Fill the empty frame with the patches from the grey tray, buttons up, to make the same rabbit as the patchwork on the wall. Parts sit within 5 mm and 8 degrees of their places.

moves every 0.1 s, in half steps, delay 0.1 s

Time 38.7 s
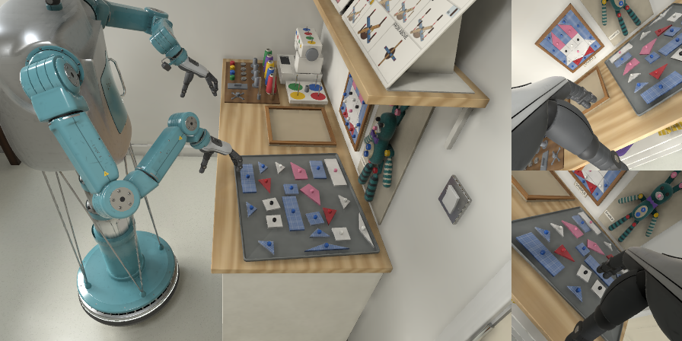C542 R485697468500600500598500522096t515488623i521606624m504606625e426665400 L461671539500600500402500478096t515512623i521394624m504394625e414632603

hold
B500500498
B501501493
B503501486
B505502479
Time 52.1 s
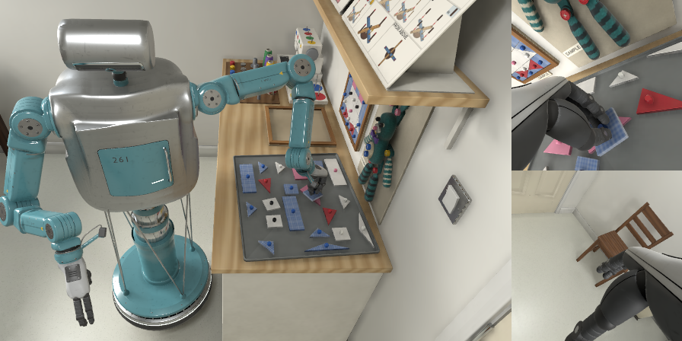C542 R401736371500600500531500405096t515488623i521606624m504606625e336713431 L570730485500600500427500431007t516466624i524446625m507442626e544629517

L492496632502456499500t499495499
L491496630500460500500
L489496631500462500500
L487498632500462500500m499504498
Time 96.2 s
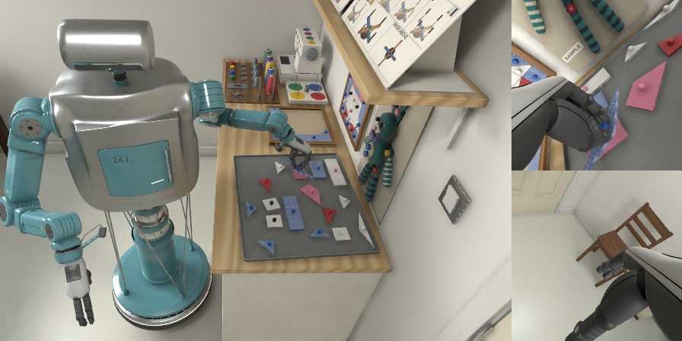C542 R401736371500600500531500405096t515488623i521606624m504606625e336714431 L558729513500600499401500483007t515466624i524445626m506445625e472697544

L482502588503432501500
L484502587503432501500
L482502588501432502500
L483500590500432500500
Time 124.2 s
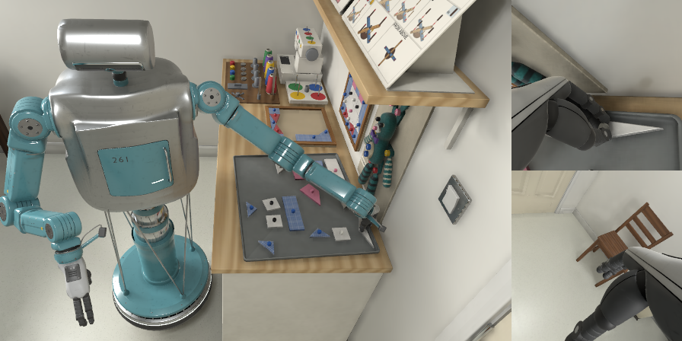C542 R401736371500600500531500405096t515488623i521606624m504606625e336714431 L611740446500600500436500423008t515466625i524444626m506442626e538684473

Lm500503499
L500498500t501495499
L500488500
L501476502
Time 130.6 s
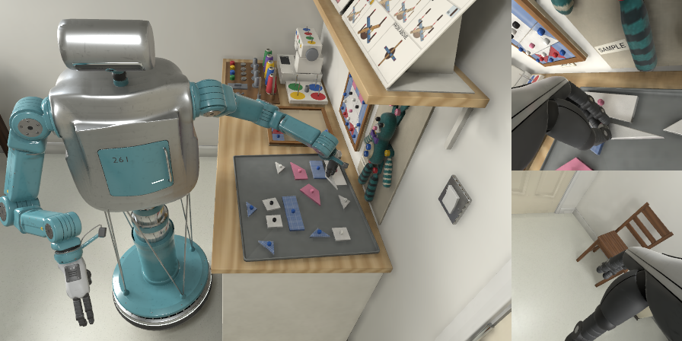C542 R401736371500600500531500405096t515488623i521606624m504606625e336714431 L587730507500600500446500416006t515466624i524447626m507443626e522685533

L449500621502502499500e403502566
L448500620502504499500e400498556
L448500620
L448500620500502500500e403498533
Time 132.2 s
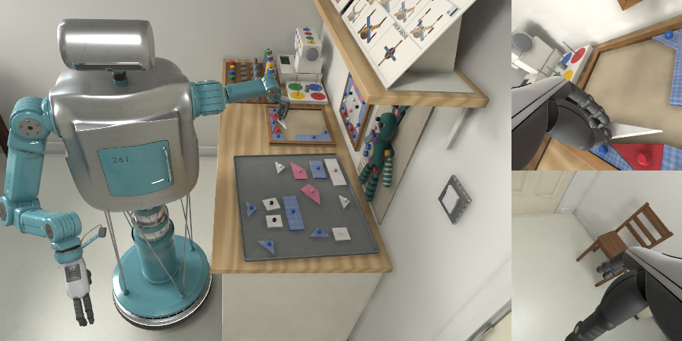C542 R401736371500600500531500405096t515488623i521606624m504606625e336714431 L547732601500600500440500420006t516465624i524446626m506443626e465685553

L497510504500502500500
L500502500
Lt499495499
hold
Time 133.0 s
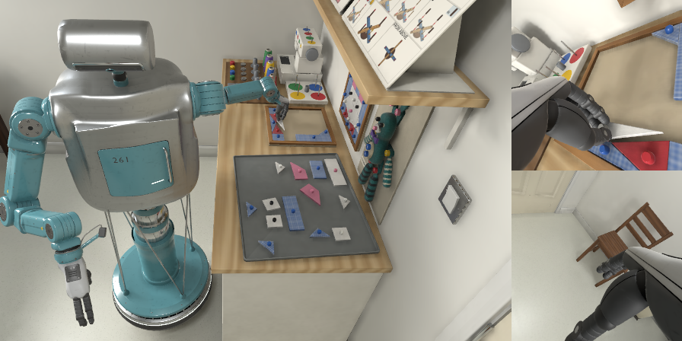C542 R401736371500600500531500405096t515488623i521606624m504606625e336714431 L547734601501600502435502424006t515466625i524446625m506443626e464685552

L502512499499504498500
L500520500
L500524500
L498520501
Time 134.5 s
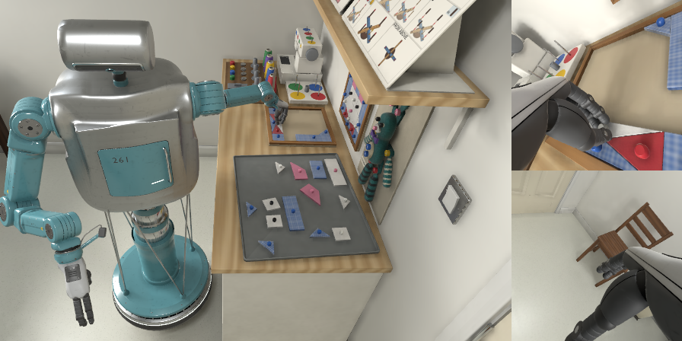C542 R401736371500600500531500405096t515488623i521606624m504606625e336714431 L547739601502600501434502425009t516467624i524445626m506441626e464687551

L500480500t500510500i500489500m500492500
L500458500t500510500i500489500m500492500
L500434500t500504500e497486508
L500424500e503498501
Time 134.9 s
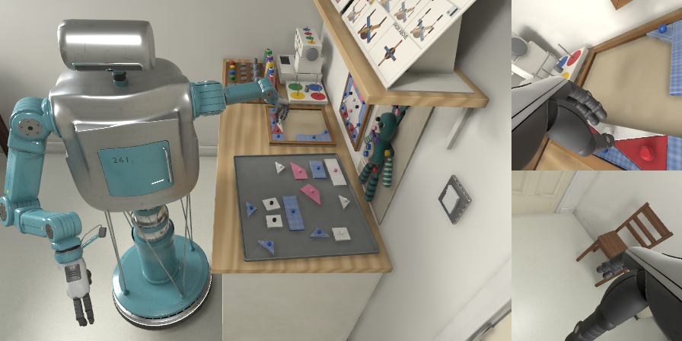C542 R401736371500600500531500405096t515488623i521606624m504606625e336714431 L547733601502600501434502425027t515476625i524434626m506433626e464686552

L500448500t500498500e507506497
hold
L500498500
hold
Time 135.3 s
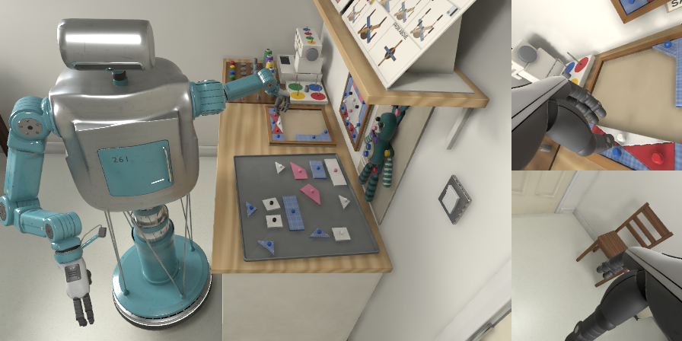C542 R401736371500600500531500405096t515488623i521606624m504606625e336713431 L547725601502600501434502425028t516475625i524432626m506432626e464686552

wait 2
L501500497 B499500500
L500500496 B498501500
L499502494 B496501500
L500502491 B495501500
L501500488 B494501500
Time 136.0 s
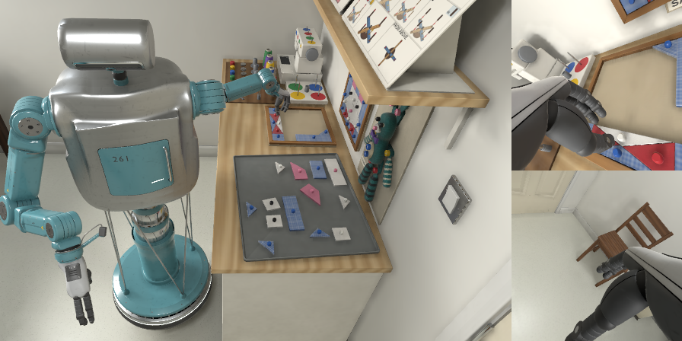C542 R401736372500600500531500405096t515488623i521606624m504606625e336713433 L547725601502600501434502425028t516475625i524432626m506432626e464686553

L500498487 B494502499
L501500484 B493502499
L500502482 B491502500
L500500480 B490502500
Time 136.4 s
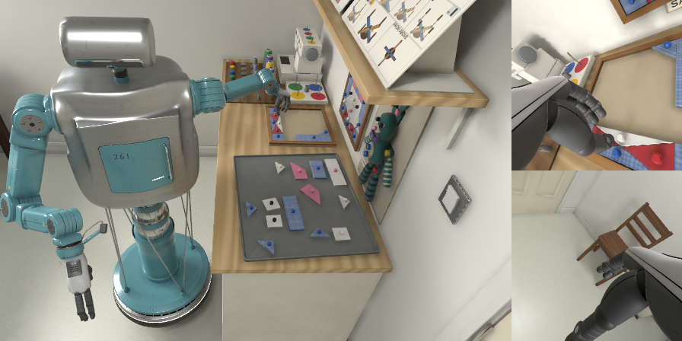C542 R401736375500600500530500405096t515488623i521606624m504606625e336713435 L547724601502600501433502425028t516475625i524432626m506432626e463687554

L499500479 B490503499
L501500475 B489503499
L503502474 B488503500
L501500475 B487503500
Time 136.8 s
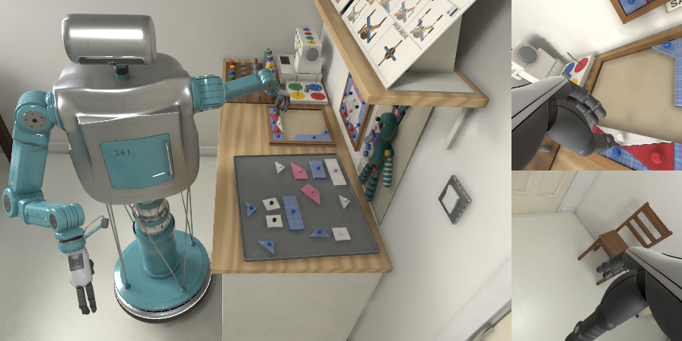C542 R400736380500600500530500405096t515488623i521606624m504606625e335713440 L547724601502600501433502425028t516475625i524432626m506432626e462688558

L501500473 B486503499
L502500471 B486504499
L501500469 B485504499
L501502469 B485504500
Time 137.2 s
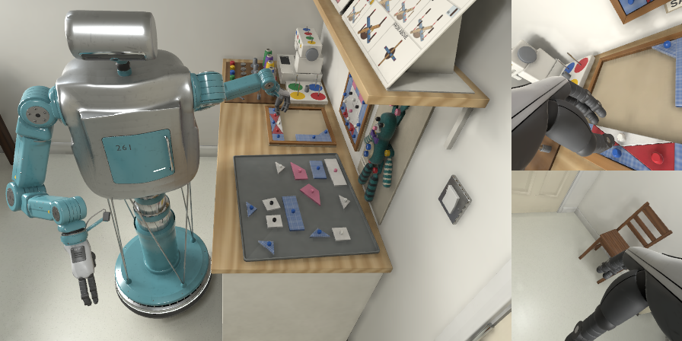C542 R400736387500600500530500405096t515488623i521606624m504606625e335713448 L547724601502600502433502425028t516475625i524432626m506432626e460690564

L501500469 B485504500
L502498466 B484504499
L502500466 B484504499
L501502469 B484504499
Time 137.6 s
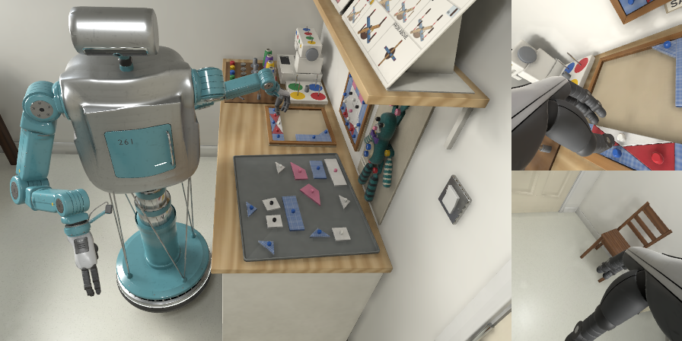C542 R399736394500600500530500405096t515488623i521606624m504606625e334713456 L547724601502600502433502426028t516475625i524432626m506432626e459692569

L500502467 B484504499
L502500466 B484504499
L502500466 B484504500
L502500466500498500500 B484504500
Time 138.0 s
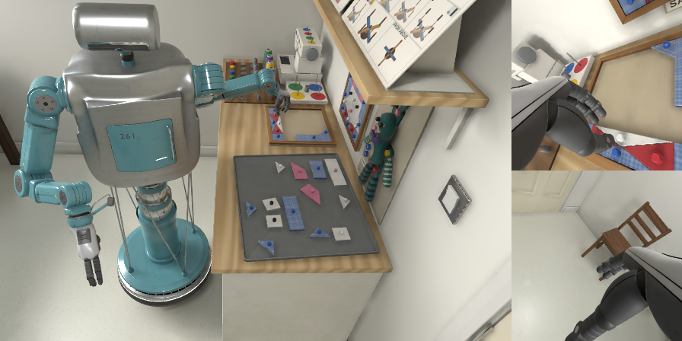C542 R398736400500600500530500404096t515488623i521606624m504606625e334713461 L547725601502600502433502426028t516475625i524432626m506432626e459694573

L500500467 B484504499
L501500469 B484504499
L502500471 B485503499
L502500471 B486503499
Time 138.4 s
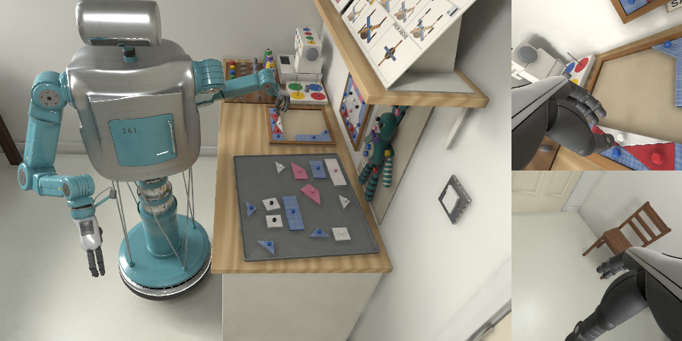C542 R398736409500600500529500404096t515488623i521606624m504606625e333713471 L547725601502600502434503425028t516475625i524432626m506432626e459696580

L502498471 B486504500
L502500471 B487504500
L501502475 B488503499
L500500476 B488503499
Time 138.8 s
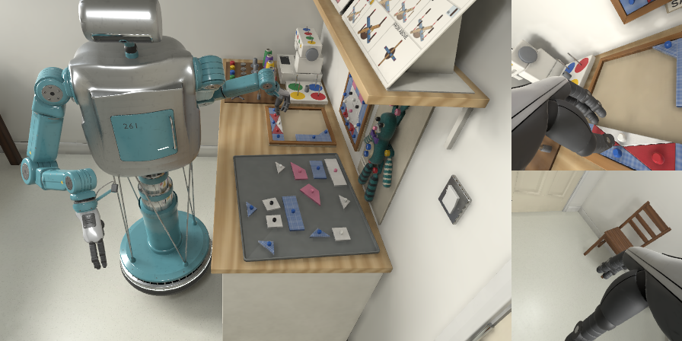C542 R397736414500600500529500404096t515488623i521606624m504606625e333713475 L547725601502600502433503425028t516475625i524432626m506432626e459698584

L500498476 B489503500
L501500479 B490502500
L502500481 B491502500
L500500482 B492502499
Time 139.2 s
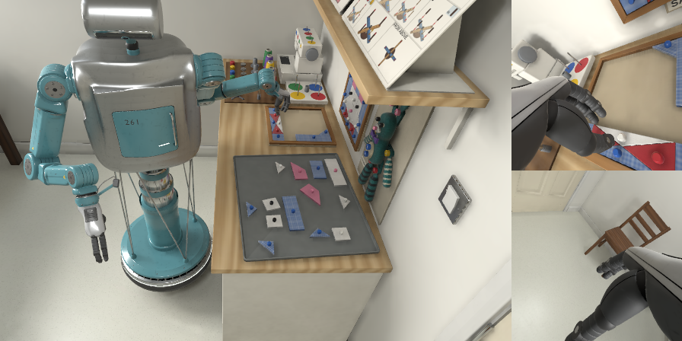C542 R397736419500600500529500404096t515488623i521606624m504606625e333713480 L547725601502600502433502425028t516475625i524432626m506432626e459699587

L500500487 B493502499
L501500488 B493501500
L501500488 B495501500
L500500491 B496501500
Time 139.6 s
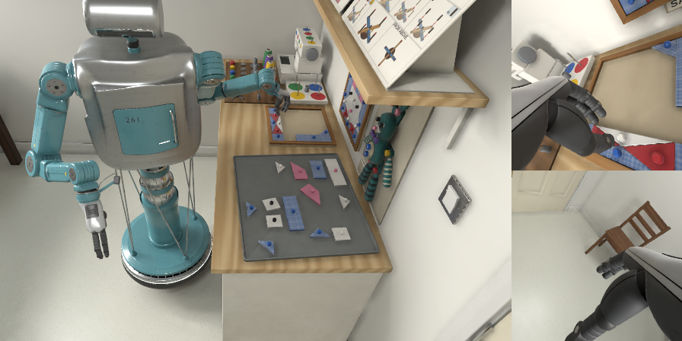C542 R397736423500600500529500404096t515488623i521606624m504606625e332713484 L547724601502600502433502426028t516475625i524432626m506432626e460700590

L501500493 B497501500
L500500496
hold
hold
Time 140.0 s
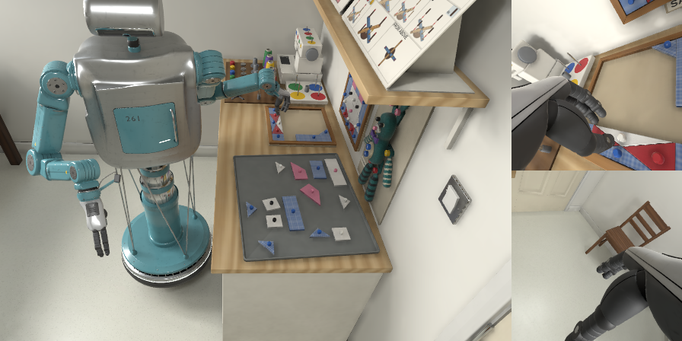C542 R396736424500600500529500404096t515488623i521606624m504606625e332713485 L547724601502600502433502426028t516475625i524432626m506432626e460700591

hold
hold
L507502472499510503500e503486516
L514506440497520504500e512482521
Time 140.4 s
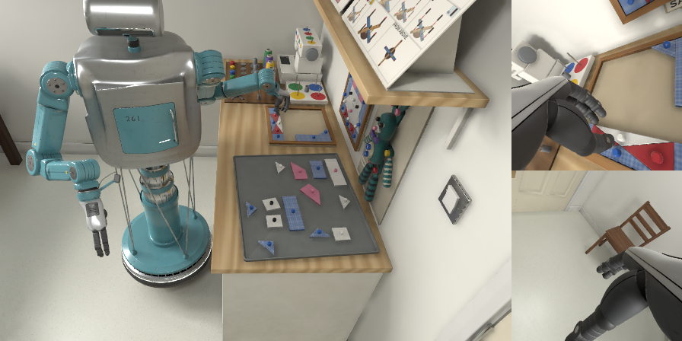C542 R396736424500600500529500404096t515488623i521606624m504606625e332713485 L547724601502600502433502426028t516475625i524432626m506432626e460700591

L521508408497532504500e522496509
L524508387498540501500e531510494
L525508375500544500500e537516489
L522508374500544500500e542516487
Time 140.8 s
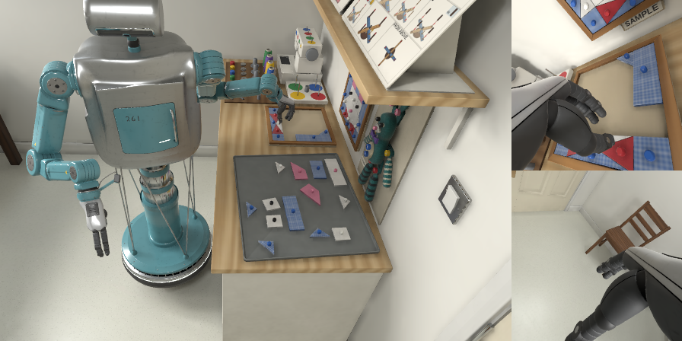C542 R396736424500600500529500404096t515488623i521606624m504606625e332713485 L551726580500600500417500445028t516475625i524432626m506432626e466700592

L518508374498544501500e546516485
L515506373498544501500e550514483
L513506374498544501500e558508488
L511504373499544498500e567502488
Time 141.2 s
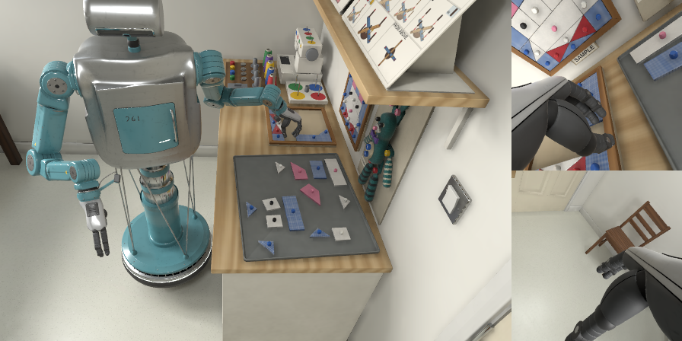C542 R396736424500600500529500404096t515488623i521606624m504606625e332713485 L555728553500600500403500474028t516475625i524432626m506432626e478703589

L507502375500544500500e570504480
L504500374498544501500e571508468
L502500373498544501500e570508460
L500502374498544501500e572508455
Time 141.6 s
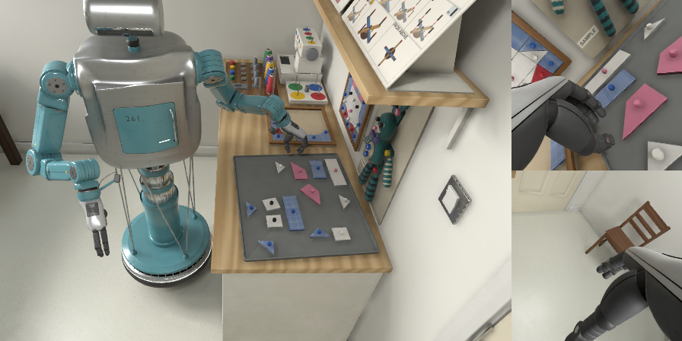C542 R396736424500600500529500404096t515488623i521606624m504606625e332713485 L556728530500600501400500502028t516475625i524432626m506432626e489704585

L497500373498544501500e571504449
L495502372498544501500e568502443
L493502373497544499500
L489506375497544499500
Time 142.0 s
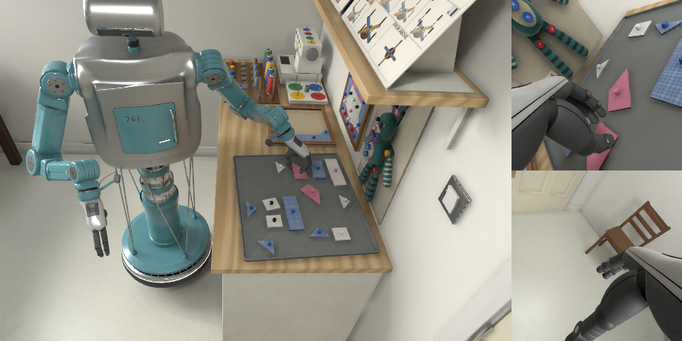C542 R396736424500600500529500404096t515488623i521606624m504606625e332713485 L556729500500600501407500537028t516475625i524432626m506432626e508705571

L487508374498544501500
L484510377498542501500
L485518394498536501500
L487526416498530501500
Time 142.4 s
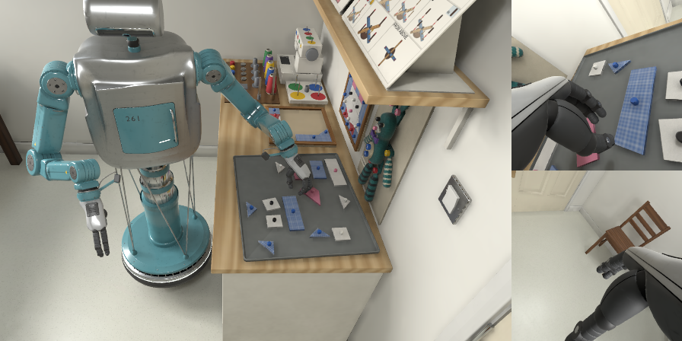C542 R396736424500600500529500404096t515488623i521606624m504606625e332713485 L553730474500600501423500564028t516475625i524432626m506432626e517704555

L490526445498520501500
L493520472
L498512490497502499500
hold
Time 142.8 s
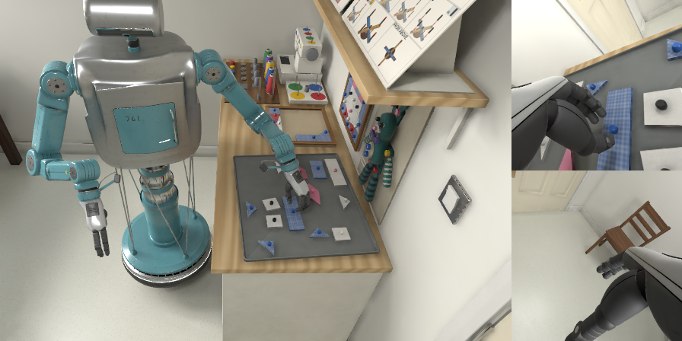C542 R396736424500600500529500404096t515488623i521606624m504606625e332713485 L551735464500600501431499572028t516475625i524432626m506432626e518704551

hold
L500500500
hold
L500508500t500495500i500506500m500506500
L500522500501502502500
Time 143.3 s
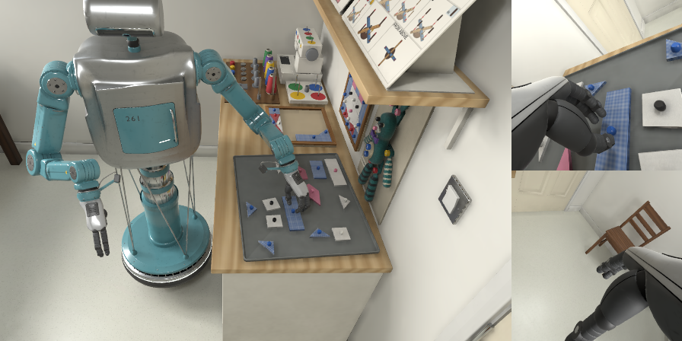C542 R396736424500600500529500404096t515488623i521606624m504606625e332713485 L551736464500600500431500572028t516475625i524432626m506432626e518705551

L500528500t500495500i500506500m500507500
L499520498500500500500t499495500i500507500m500507499
L498512501t499495500i500506500m500507499
Lt500495500i500507500m500506500
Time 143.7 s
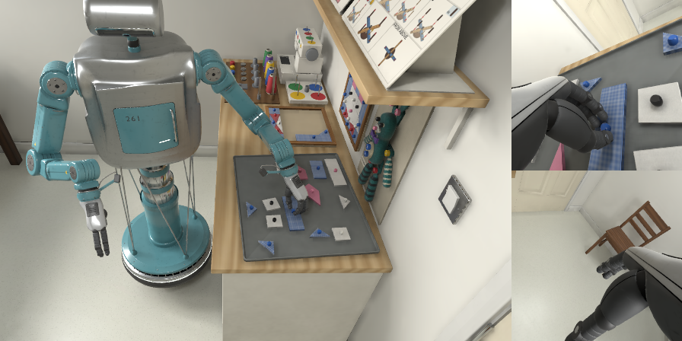C542 R396736424500600500529500404096t515488623i521606624m504606625e332713485 L551740464500600500431500573014t516469625i524440626m506440626e516705551

L500502500t500495500i500507500m500505500
Lt500498499i499503499m500501499
Lt501494498i499503498m500502498
hold
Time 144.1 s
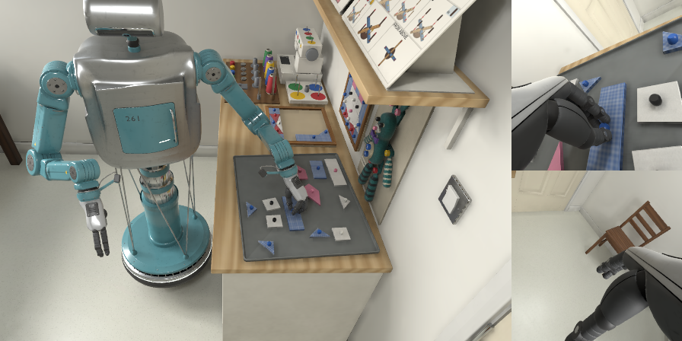C542 R396736424500600500529500404096t515488623i521606624m504606625e332713485 L551740464500600500431500573007t515466625i525445627m506444626e516706551

Lt501495498i500501498m500501499
hold
L500494500i499502499
L500482500t500496499
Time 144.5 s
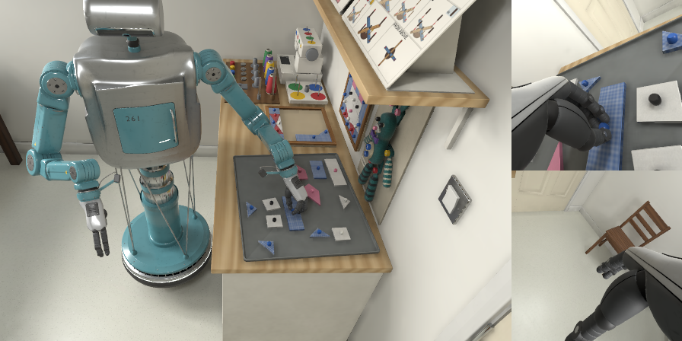C542 R396736424500600500529500404096t515488623i521606624m504606625e332713485 L551741464500600500431500573007t515466624i524444626m506444625e516706551

L502468504
L503458512500496500500
L507458530500492500500
L510472555500486500500
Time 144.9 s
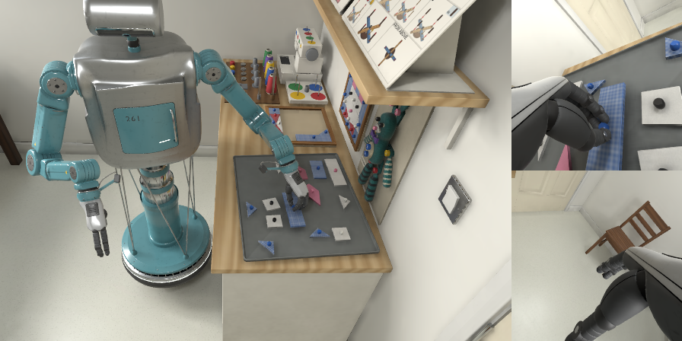C542 R396736424500600500529500404096t515488623i521606624m504606625e332713485 L551735465500600500431500572007t515466624i524444626m506444625e518704551

L515486584500478500500
L520492608500472500500
L523494619500470500500
L524496626503468501500m500502499
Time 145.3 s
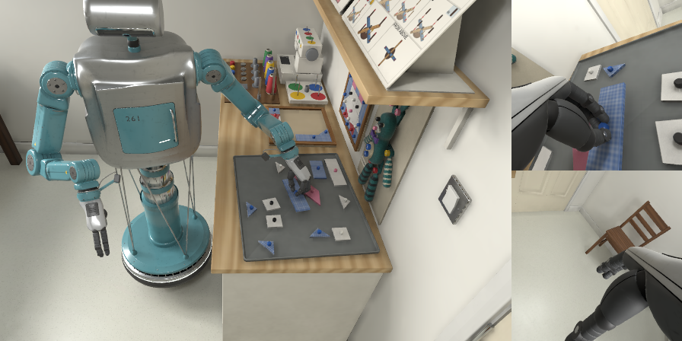C542 R396736424500600500529500404096t515488623i521606624m504606625e332713485 L554731481500600499421500561007t515466624i524444626m506444625e514704563

L524498626503466501500t501495499
L524498626502466499500
L524498626500468500500
L524498626500468500500
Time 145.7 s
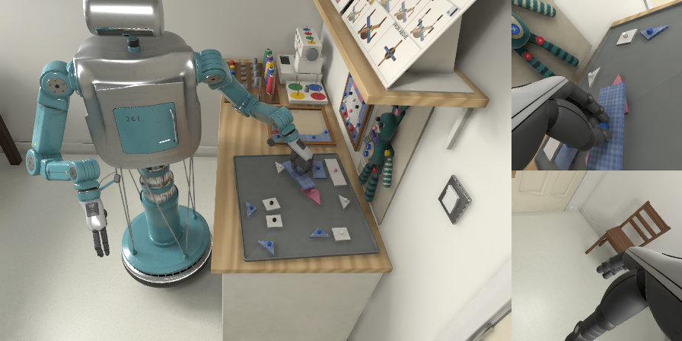C542 R396736424500600500529500404096t515488623i521606624m504606625e332713485 L559730508500600500409500541007t515466624i524444626m506444625e503702579

L524500626502468499500e446484550
L524500626502466499500e450482544
L524500626503466501500
L524500626500468500500
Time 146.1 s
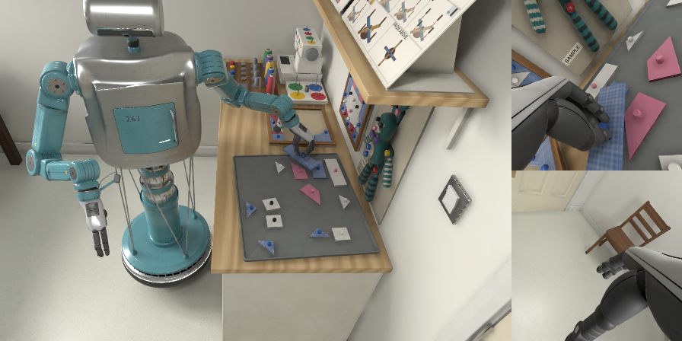C542 R396736424500600500529500404096t515488623i521606624m504606625e332713485 L564729534500600500402500518007t515466624i524444626m506444625e491699590

L524502626500468500500
L523502624502468499500
L523500624502466499500
L523500624502466499500
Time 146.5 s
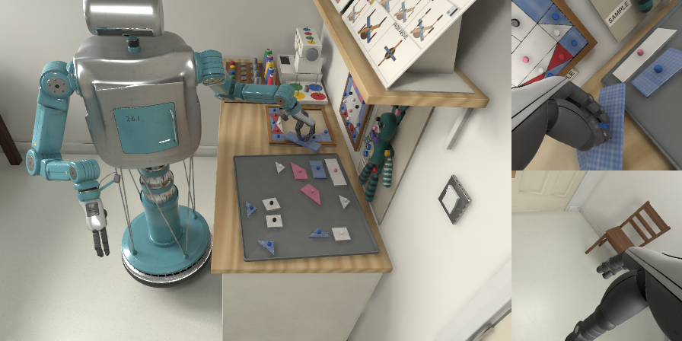C542 R396736424500600500529500404096t515488623i521606624m504606625e332713485 L569730561500600499400500494007t515466624i524444626m506444625e483696595

L524502626502468499500
L524502626502468499500
L524502626500468500500
L524502626500468500500
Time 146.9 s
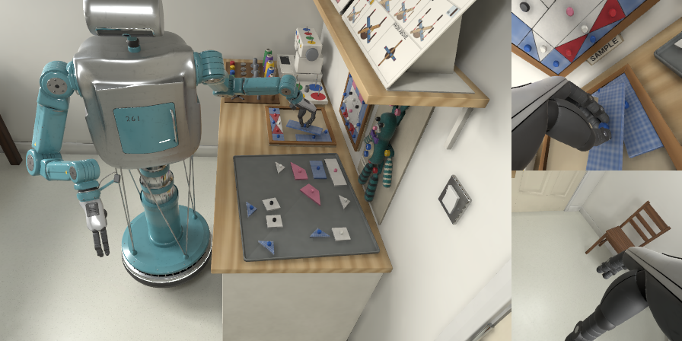C542 R396736424500600500529500404096t515488623i521606624m504606625e332713485 L575730591500600500405500468007t515466624i524444626m506444625e482693598

L526502625502468499500
L525502623502466499500
L523504613502470499500
L519506595502476499500
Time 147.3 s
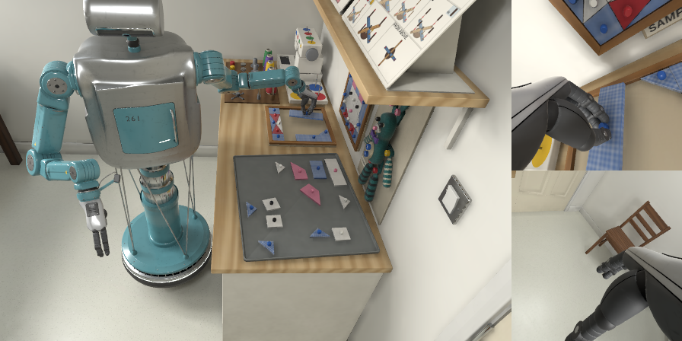C542 R396736424500600500529500404096t515488623i521606624m504606625e332713485 L580730614500600499414499449007t515466624i524444626m506444625e486690600

L514510566502482499500
L509516538503490501500
L505516515503496501500
L502508504502498499500
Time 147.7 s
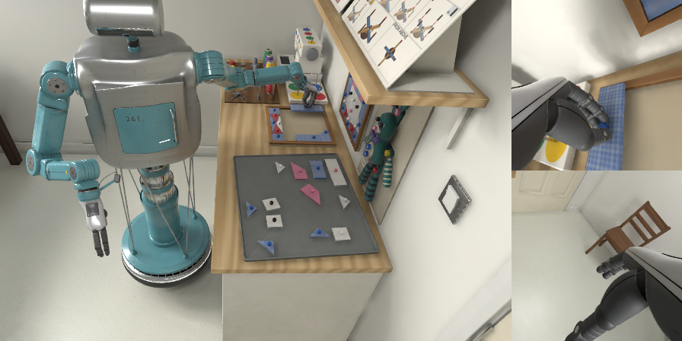C542 R396736424500600500529500404096t515488623i521606624m504606625e332713485 L582733629500600499422499438007t515466624i524444626m506444625e492688600

hold
hold
hold
L500510500500502500500
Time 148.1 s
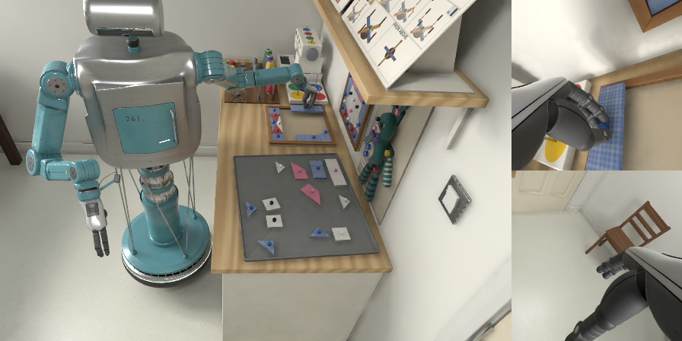C542 R396736424500600500529500404096t515488623i521606624m504606625e332713485 L583734630500600500422500437007t515466624i524444626m506444625e492688600

L500518500500504500500
L500522500500504500500
L502520499
L503516501
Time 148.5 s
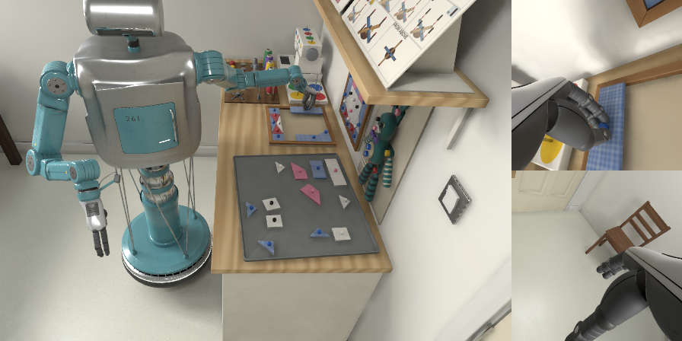C542 R396736424500600500529500404096t515488623i521606624m504606625e332713485 L583737630500600500421500439007t515466624i524444626m506444625e492689599

L506510504
L504506503
L501506502
hold
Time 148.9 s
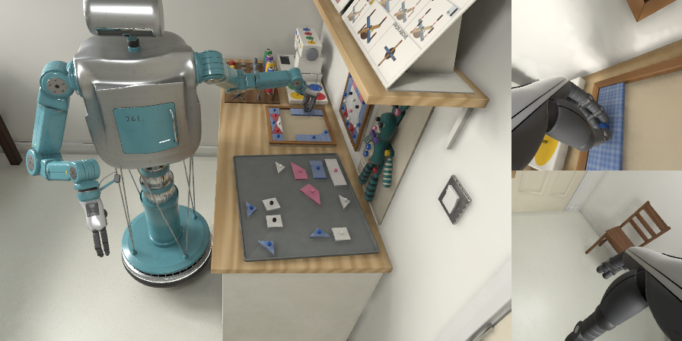C542 R396736424500600500529500404096t515488623i521606624m504606625e332713485 L583739630500600500421500439007t515466624i524444626m506444625e493689598

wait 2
Lt500497500i500501500m500501500
L500500500t500499500i500499500m500500501
Lt500501500m500499500
Lt500502500i500498500m500498500
Lt500503500i500498500m500497500
L500498500t500503500i500497500m500497500
L500482500t500509500i500490500m500491500
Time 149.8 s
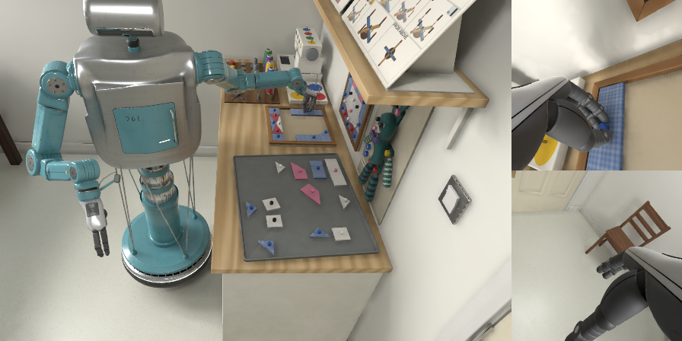C542 R396736424500600500529500404096t515488623i521606624m504606625e332713485 L583739630500600500421500439012t515468625i524442626m507441625e493689598

L498462496
L493460477500502500500t500504500
L486470451500506500500e477500508
L476482416500508500500m500499500e465512501
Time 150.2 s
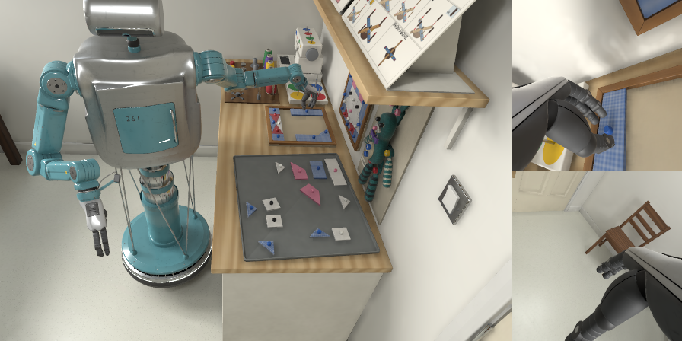C542 R396736424500600500529500404096t515488623i521606624m504606625e332713485 L582733627500600500420500440028t515475625i524433626m507433625e492688600

L469488388498510501500
L467492374498512501500
L466494372498512501500
L465494370498512501500
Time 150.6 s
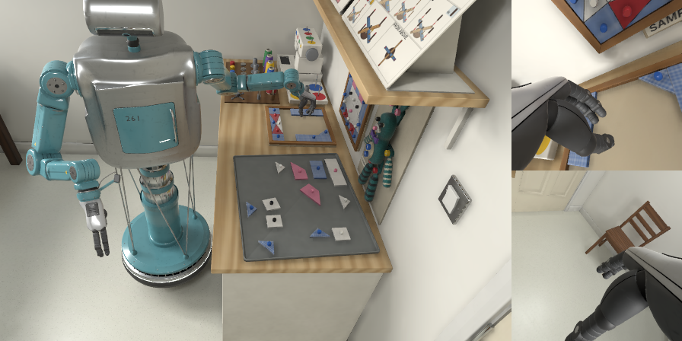C542 R396736424500600500529500404096t515488623i521606624m504606625e332713485 L576730604500600500416500446028t515475625i524432626m507432625e484692598

L465494370498512501500
L466496372499512503500
L466498372499512503500
L466498372500512500500e514524473
